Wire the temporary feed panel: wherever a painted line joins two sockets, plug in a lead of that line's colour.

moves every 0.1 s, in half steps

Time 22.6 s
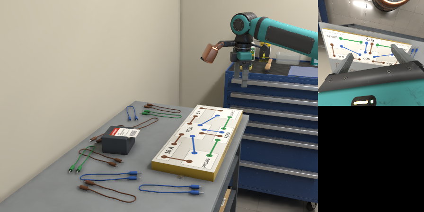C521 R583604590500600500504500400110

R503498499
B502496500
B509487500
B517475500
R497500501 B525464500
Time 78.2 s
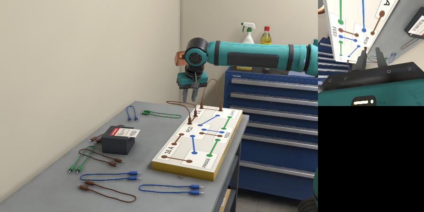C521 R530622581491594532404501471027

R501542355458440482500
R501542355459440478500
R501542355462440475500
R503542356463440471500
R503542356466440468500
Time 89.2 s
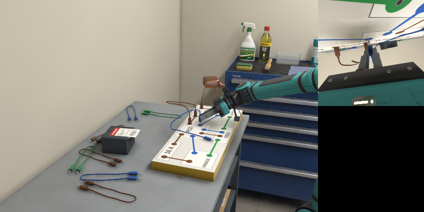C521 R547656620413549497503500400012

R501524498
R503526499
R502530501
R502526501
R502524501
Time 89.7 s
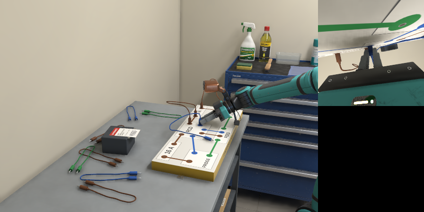C521 R547660620413549497503500400012

R500518500
hold
hold
hold
hold
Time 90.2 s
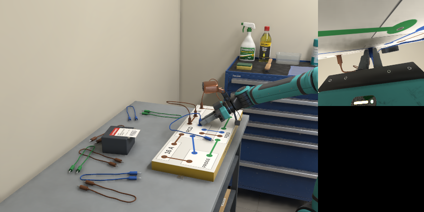C521 R548662620415552498502499400013

R496508501
hold
R500498500501498503500
R500498500501498503500
hold
hold
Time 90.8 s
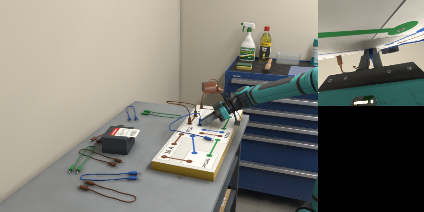C521 R548662620415553498502500400013

hold
hold
R502492501
R502488501500502500514
R502486501
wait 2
R501498498
hold
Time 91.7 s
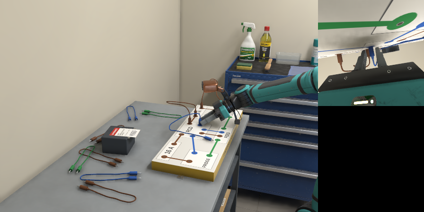C521 R547661621415553499501499400027

hold
R509492499
R515484499
R528468499501500498500
R534452499501504492500
R536430499500510481500
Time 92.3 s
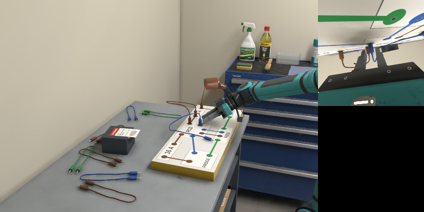C521 R551657621416554499501500400027

R530410497500516468500
R520392498498520455500
R511382499497526446500
R503376499495530439500
R500374494491534436500
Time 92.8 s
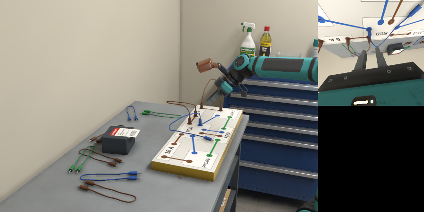C521 R555635620438578509486500401027

R498386480488536435500
R496408461484536434500
R494448435479536434500
R491486413477536436500
R490528402472536438500
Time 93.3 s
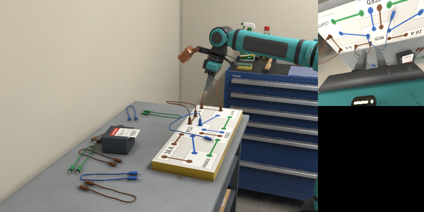C521 R553618611485599508460502408027

R489558398467534439500
R490580402465534440500
R491592405462534443500
R493596413462532450500
R495594425464528457500
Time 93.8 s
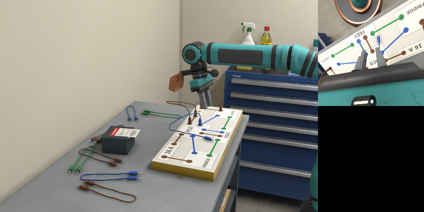C521 R551634590527595483439503421027

R498584442471520467500
R500572462480514479500
R503554478489508490500
R504536489
R504520495
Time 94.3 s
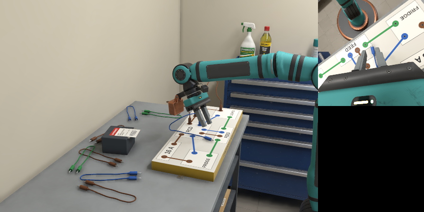C521 R550648582539586467431503427027

hold
hold
R501498498
hold
hold
R503506499
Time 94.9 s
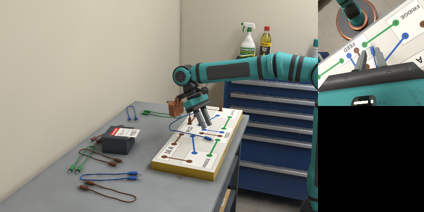C521 R550650582539586467431503427027

R503520497501498504500
R505536497
R506550496500496506500
R505552497500496506500
R503546497
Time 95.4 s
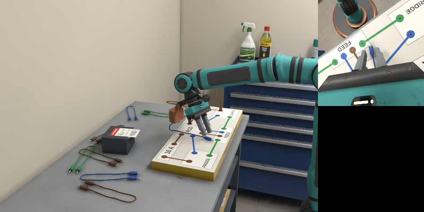C521 R551659582537587467433500426027

R501532498
R501520498
hold
hold
hold
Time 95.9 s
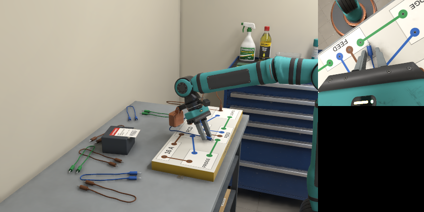C521 R551663582536587468433500426027

R503498499500500500474
hold
hold
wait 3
R503492499
R505482504502500501500
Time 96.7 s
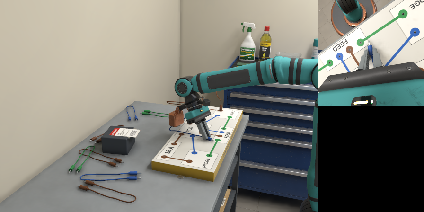C521 R551662582536587467433500426012

R506460515505500504500
R508440528510498509500
R510416545515496518500
R514398559523494526500
R516384573529494533500
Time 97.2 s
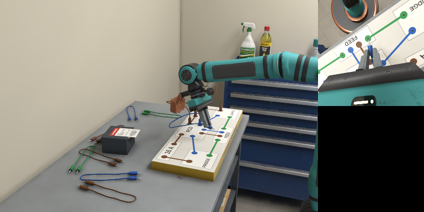C521 R552649589528593475434500425012

R519380582534492538500
R519384590535492541500
R520396601537492542500
R522420614534492543500
R524442628534490543500
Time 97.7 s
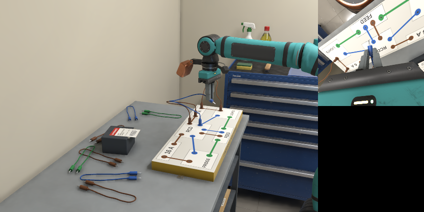C521 R555626610500600500439500421012

R528464640534490543500
R529476648536492545500
R530484653536492545500
R530488653534492545500
R530492647534492545500
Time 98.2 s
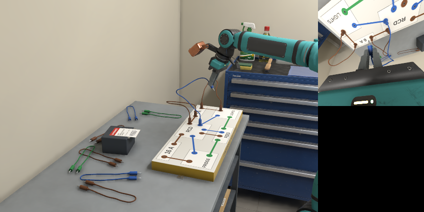C521 R561621641467592521445499417012

R529498631531492546500
R533518593531492548500
R534538549531494548500
R537564495531494548500
R538584456527494545500
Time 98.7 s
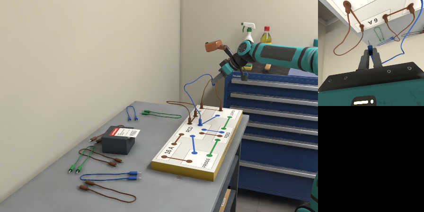C521 R566626659436568536451500413012

R536594440522496537500
R530592447516498528500
R518578464511498518500
R511564480
R505542491
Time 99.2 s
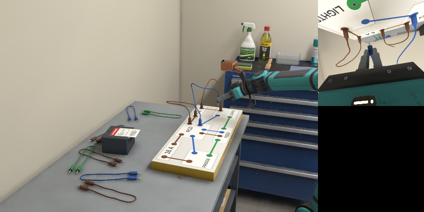C521 R572644649423549541453500412012

R503526497
R503512497
hold
hold
hold
R500498500
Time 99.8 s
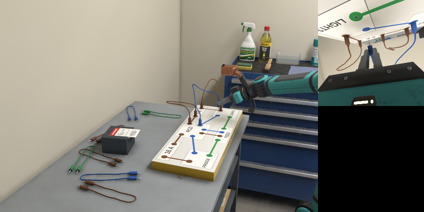C521 R572648649423549541453500412012

R500500500
R500508500
R502518501499500502500
R502530501
R502534501
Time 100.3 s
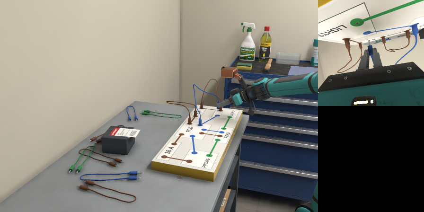C521 R572652649423548541453500412012

R500534500
R500526500
R503524499
R503524499
R503528499
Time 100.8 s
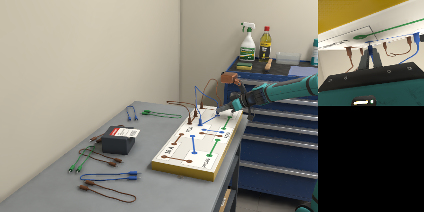C521 R572658649423548541453500412012

R503530499
R503526499
R503526499
R500520500
hold
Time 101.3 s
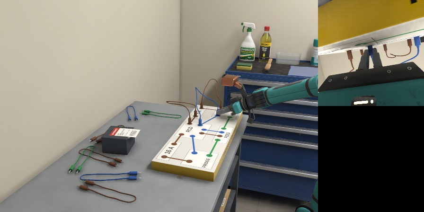C521 R572660649422546542453500412012

hold
R500508500
R500496500497500495515
R503494499
hold
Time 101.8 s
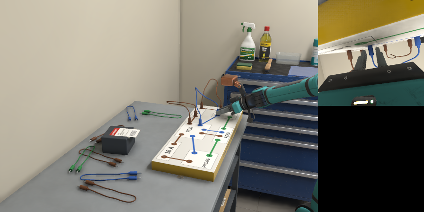C521 R572660649422547542453500412027

R503494499
hold
hold
hold
R508492496
R513486492498500499500
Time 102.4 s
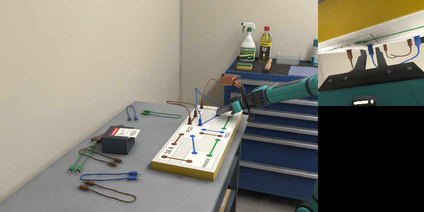C521 R572660649423548541453500412027

R524472485494508494500
R533456481489518488500
R533438481486526485500
R531424483484532484500
R521416488483534486500
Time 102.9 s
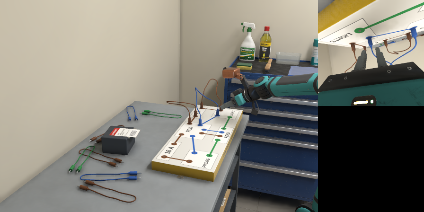C521 R577650646432557546442498418027

R515410494482536486500
R507408498481536487500
R504404499479540487500
R502402501477544486500
R492404504473552485500
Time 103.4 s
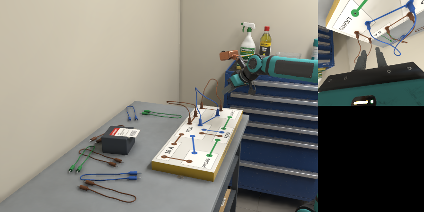C521 R579630645453571553422494438027

R478412510471556484500
R454432519469562486500
R431454526468564488500
R407476533465566491500
R393490537465566493500
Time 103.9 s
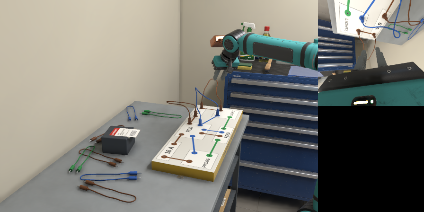C521 R568617648484586548402493480027

R388498539466566495500
R386500539466566500500
R387498537467566504500
R387496537467566506500
R388500535467566510500
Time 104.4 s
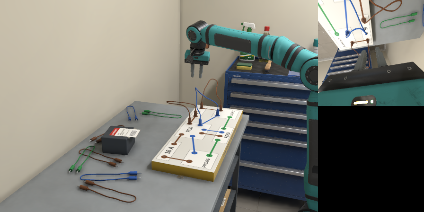C521 R543616657504596527405495531027

R390508535468566513500
R396522535470568515500
R403538533473568519500
R410556532474568523500
R415568529477566526500
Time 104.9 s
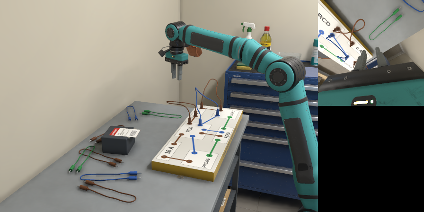C521 R520623664500600504433497575027

R417576528480566529500
R419578528482566530500
R419578528486566531500
R419578530489564532500
R417574530494562532500
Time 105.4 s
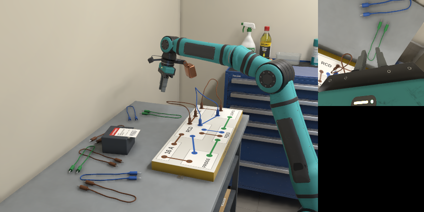C521 R501640671477597496478499597027

R414566531496560530500
R417556530499558529500
R423552530501554528500
R440548522504548527500
R460546514505540523500
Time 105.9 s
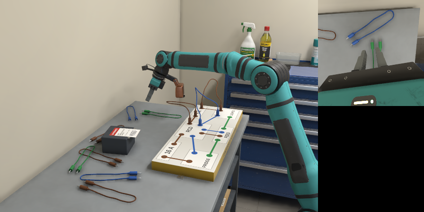C521 R484654677458591508520500598027

R479536506505528516500
R493526502
R500514500
R503506499
R503500499
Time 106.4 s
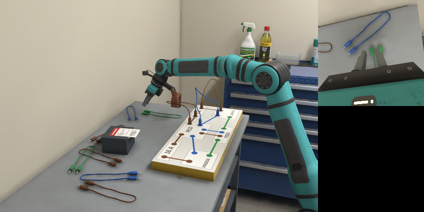C521 R481660678454587516532500595027

hold
hold
R503508499500498500500
R503520497500498500496
R503538497501496498500
R504548495
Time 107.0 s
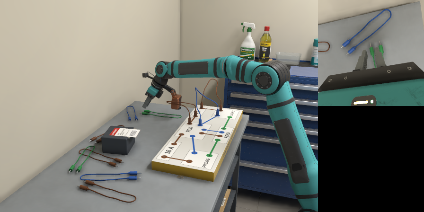C521 R481663678454587515531500595023

R504548495
R503542497500498500500
R503526499
R504516499
R503506499
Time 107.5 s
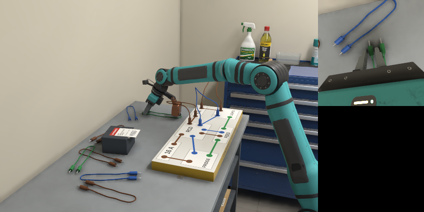C521 R481672678454588514529500596023

hold
hold
R503496499500500500477
hold
hold
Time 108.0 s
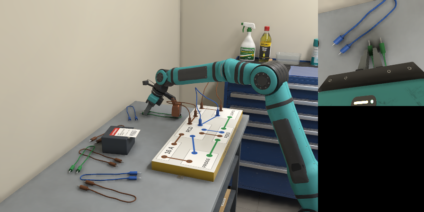C521 R481673678454588514529500596012

hold
R501496498
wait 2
R501478498
R498456499500498500500
R492418499504492493500
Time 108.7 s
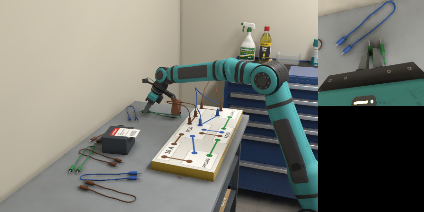C521 R481669678454588514529500596012

R483390501509482486500
R468360507515474480500
R456344511522468478500
R449334515528464480500
R447332514535462484500
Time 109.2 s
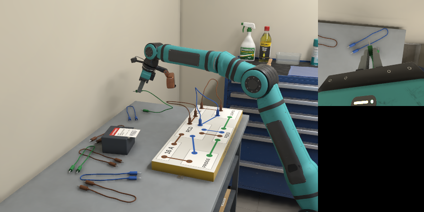C521 R474642680463592517510486598012

R449330515538460487500
R449328513542458493500
R455330510544456495500
R465338505544456500500
R478352495544458502500
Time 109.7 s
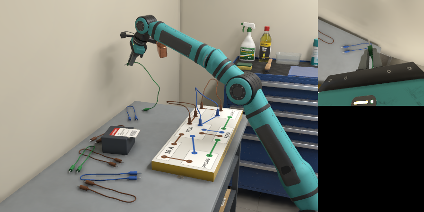C521 R463603683461586533475455586012

R492370487542460505500
R503388478540462507500
R510402470536462505500
R512408458530464504500
R512404445527464502500
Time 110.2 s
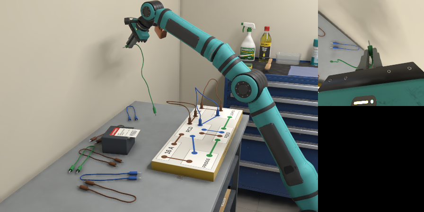C521 R463581677447574542455434561012

R513402428523466501500
R517404415520466498500
R520428399513466492500
R525454386509468486500
R527482372506468481500
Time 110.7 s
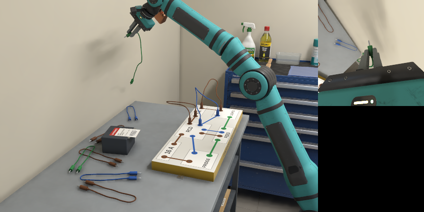C521 R466566660441572537441431541012

R531494354506468477500
R539504342504466474500
R545506332506466470500
R555508326507464471500
R563506321510464470500
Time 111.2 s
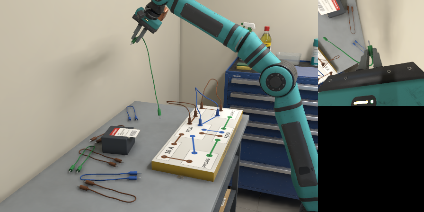C521 R476567623449582526419444518012

R573506322511464472500
R582506327515464473500
R590506334516464476500
R597504338518462478500
R606504343519462481500
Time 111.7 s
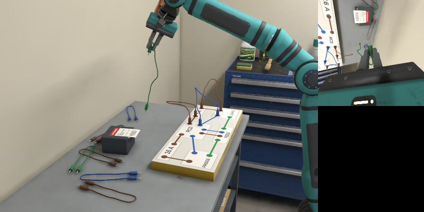C521 R494569587458587524409459488012

R610504349520462483500
R615504361523460487500
R613504373523460488500
R609504391523460493500
R603504403523462495500
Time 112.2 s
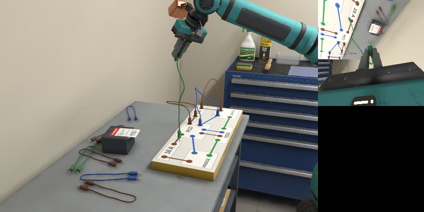C521 R518570559458586528415472456012

R594508419523462499500
R586516431523462501500
R577534451522462503500
R574554474522462505500
R572574507522464509500
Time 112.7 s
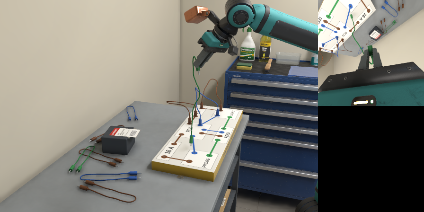C521 R535577548448580529432481429012

R574588539522466511500
R571592567521468513500
R567592585521472513500
R559584591520476515500
R553578589518480514500
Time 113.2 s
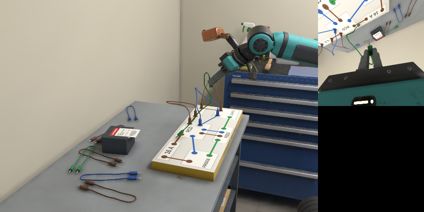C521 R549597563434570527451488414012

R550572586517482514500
R546570584517486514500
R542566583517488514500
R540566583515490513500
R542566583515490513500
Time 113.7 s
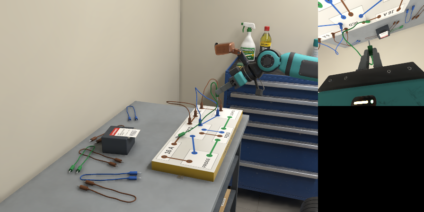C521 R558612581424560527462493408012

R542566585515492513500
R544566586515492511500
R543568588513494511500
R542572590512494508500
R540576589508494507500
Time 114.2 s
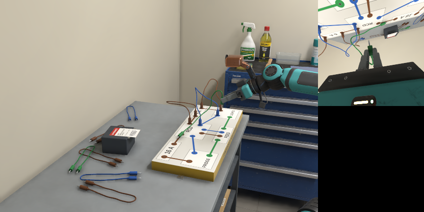C521 R567627599418550527468499405012

R537584581505496504500
R533588567
R522586547
R514574528
R506554513
